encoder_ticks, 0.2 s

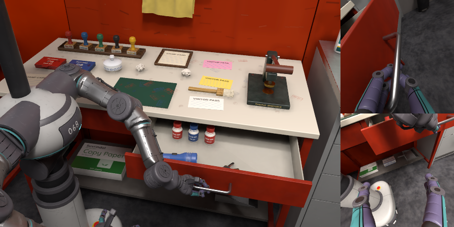R joints 126 54 11 110 24 -37 -36, 304 -164 51, 14 85 -52, 96 -25 -14, 83, tips 0 -50 96, 8 49 97, -8 49 97. L joints 90 -18 43 45 62 63 -15, 509 8 27, 76 34 -56, 2 -87 -50, 0, tips 0 -13 89, 8 3 94, -8 15 87. Torso joints 146. Camera 542 -629 757, -18 79 -58, 98 22 0
3487,2662,2168,3305,2320,1624,1637,83,0,-50,96,8,49,97,-8,49,97,3071,1842,2533,2564,2753,2762,1873,0,0,-13,89,8,3,94,-8,15,87,146

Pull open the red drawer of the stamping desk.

3488,2664,2166,3308,2319,1625,1635,83,0,-50,96,8,49,97,-8,49,97,3066,1833,2571,2546,2735,2776,1855,0,0,-32,66,8,27,72,-8,24,78,147
